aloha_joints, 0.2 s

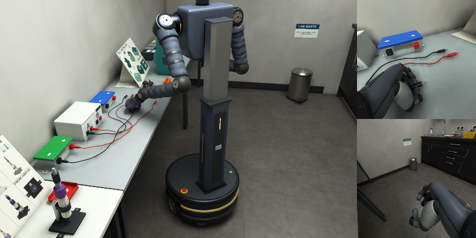R joints -8 16 -23 113 -40 -92 132, 436 -293 105, 61 -8 -79, -12 -99 1, 13, tips 17 27 106, 17 67 107, 6 43 74, -10 40 66, -22 39 59. L joints -45 2 22 110 20 -23 39, 256 370 -4, 37 -29 -88, -62 -79 0, 1, tips 18 -34 106, 19 -57 107, 7 -44 68, -9 -40 60, -21 -39 54. Torso joints 817. Base. Camera -1361 915 885, 76 -41 -50, -48 -88 -2
[-0.790, 0.037, 0.381, 1.922, 0.351, -0.406, 0.677, 0.01, 0.018, -0.034, 0.106, 0.019, -0.057, 0.107, 0.007, -0.044, 0.068, -0.009, -0.040, 0.060, -0.021, -0.039, 0.054, -0.144, 0.284, -0.400, 1.978, -0.691, -1.607, 2.299, 0.13, 0.017, 0.027, 0.106, 0.017, 0.067, 0.107, 0.006, 0.043, 0.074, -0.010, 0.040, 0.066, -0.022, 0.039, 0.059, 0.817, 0.000, 0.000, 0.000]

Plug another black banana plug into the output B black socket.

[-0.801, 0.041, 0.386, 1.939, 0.358, -0.417, 0.681, 0.00, 0.020, -0.051, 0.096, 0.022, -0.042, 0.097, 0.007, -0.043, 0.066, -0.009, -0.041, 0.058, -0.021, -0.040, 0.053, -0.144, 0.284, -0.400, 1.979, -0.691, -1.608, 2.299, 0.13, 0.018, 0.027, 0.106, 0.017, 0.067, 0.107, 0.006, 0.043, 0.074, -0.010, 0.041, 0.066, -0.022, 0.039, 0.059, 0.817, 0.000, 0.000, 0.001]
